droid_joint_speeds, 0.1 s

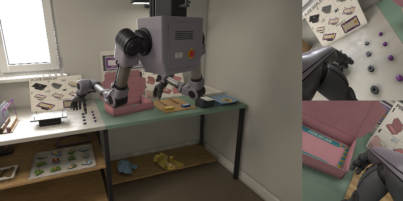R joints 2 16 105 12 -71 25, 496 -350 114, 1 17 -98, 96 -29 -4, 66, tips 15 6 124, 24 87 125, 5 87 125, -14 87 122, -36 86 110. L joints 26 -5 75 -6 -63 2, 631 229 108, 0 0 -100, -100 0 0, 96, tips 15 12 123, 26 -105 124, 5 -106 125, -16 -106 122, -40 -102 103. Torso joints 589. Base. Camera -808 822 610, 73 -62 -29, -65 -76 -2

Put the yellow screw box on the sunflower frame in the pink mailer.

[-0.70, 0.87, 0.28, 0.53, 0.65, 0.67, 0.32, 0.000, 0.000, 0.000, 0.000, 0.000, 0.000, 0.000, 0.000, 0.000, 0.000, 0.000, 0.000, 0.000, 0.000, 0.000, 0.01, 0.01, -0.01, 0.00, 0.00, 0.00, 0.00, 0.000, 0.000, 0.000, 0.000, 0.000, 0.000, 0.000, 0.000, 0.000, 0.000, 0.000, 0.000, 0.000, 0.000, 0.000, 0.000, 0.000, 0.000, 0.00]
